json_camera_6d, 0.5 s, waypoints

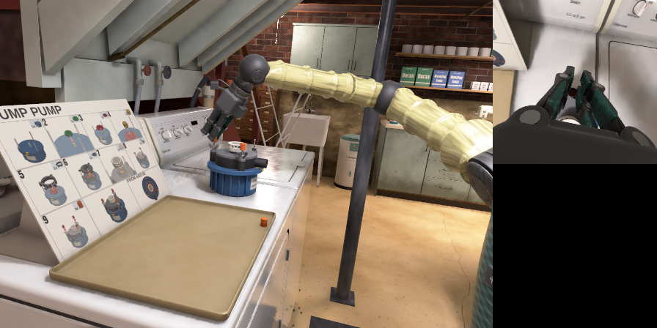R -107 -102 1061, -56 71 44, 45 -18 87, 14. Camera 342, 7 -97 -24
{"arm": {"position": [-0.107, -0.102, 1.061], "rotation": [-0.697, -0.683, 0.218, 0.453, -0.184, 0.872], "gripper": 0.014}}

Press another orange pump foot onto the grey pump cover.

{"arm": {"position": [-0.106, -0.102, 1.061], "rotation": [-0.697, -0.682, 0.220, 0.453, -0.182, 0.873], "gripper": 0.031}}
